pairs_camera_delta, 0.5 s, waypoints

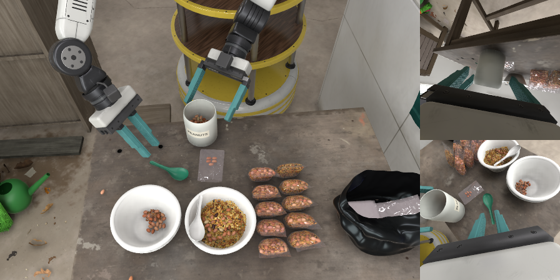R -146 16 824, 52 70 49, -49 72 -49, 26. L -4 -83 887, -43 90 -2, 85 40 -34, 110. Camera 744, -5 -59 -81

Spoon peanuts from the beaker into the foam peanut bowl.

R: position x=-12 y=-34 z=-36 rotation rx=+0.1 ry=+0.0 rz=-0.2 | L: position x=+22 y=-43 z=-20 rotation rx=+0.0 ry=+0.1 rz=+0.1
